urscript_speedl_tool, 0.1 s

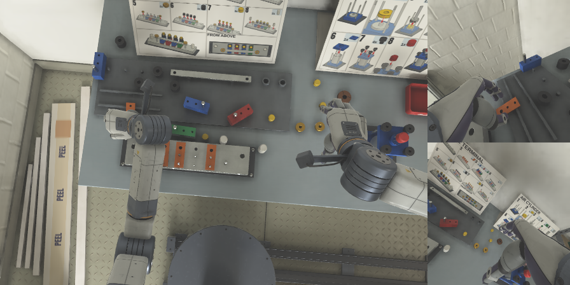R 262 814 149, 0 100 0, 8 0 100, 96, tips 15 -12 123, 21 106 124, 4 106 125, -13 107 122, -28 104 102. L -231 1029 238, 2 96 29, 100 0 -5, 35, tips 15 -22 124, 24 -71 125, 6 -72 125, -10 -40 65, -22 -39 60. Camera 1078, 1 99 16, 100 -1 0

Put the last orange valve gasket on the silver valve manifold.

speedl(in_tool([0.000, 0.000, 0.000, 0.00, 0.00, 0.00]), a=5) # right
rq_move(0) # right
set_thumb([0.000, 0.000, 0.000]) # right
set_index([0.000, 0.000, 0.000]) # right
set_middle([0.000, 0.000, 0.000]) # right
set_ring([0.000, 0.000, 0.000]) # right
set_little([0.000, 0.000, 0.000]) # right
speedl(in_tool([0.002, 0.001, 0.063, -0.11, 0.01, 0.06]), a=5) # left
rq_move(163) # left
set_thumb([0.000, 0.000, 0.000]) # left
set_index([0.000, 0.000, 0.000]) # left
set_middle([0.000, 0.000, 0.000]) # left
set_ring([0.000, 0.000, 0.000]) # left
set_little([0.000, 0.000, 0.000]) # left
